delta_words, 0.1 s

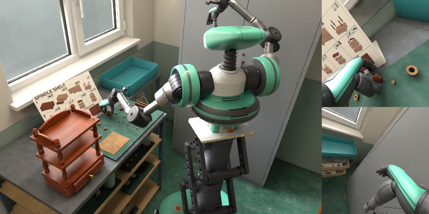R 335 541 1694, 0 100 0, -28 0 96, 96, tips 15 -12 123, 21 106 124, 4 106 125, -13 107 122, -28 104 102. L -317 1076 1473, 0 100 0, 87 0 -50, 34, tips 14 -22 124, 24 -71 125, 6 -72 125, -10 -40 66, -22 -39 60. Base. Camera 1112, 2 57 82, 100 -3 0

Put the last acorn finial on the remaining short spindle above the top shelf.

R right 0 L up 1 tipaway 0 close 2t501498500i500502500m500502500r500500500l500500500
